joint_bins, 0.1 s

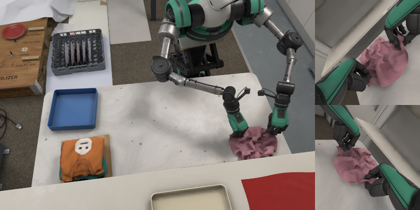R joints 89 34 -74 87 51 -64 40, 677 -81 50, 4 1 -100, 96 26 4, 0, tips 15 50 120, 24 56 125, 4 55 124, -12 52 122, -28 54 110. L joints 89 29 -71 76 57 -59 25, 708 80 47, 4 -1 -100, -93 37 -4, 0, tips 15 -53 119, 21 -57 125, 4 -56 124, -12 -53 122, -28 -55 109. Torso joints 125. Base. Camera 1049 -610 1093, -51 17 -85, 29 96 2

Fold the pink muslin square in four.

128 130 129 131 127 127 129 0 128 128 128 128 128 128 128 128 128 128 128 128 128 128 128 129 129 129 129 129 127 128 0 128 128 128 128 128 128 128 128 128 128 128 128 128 128 128 128 128 128 128
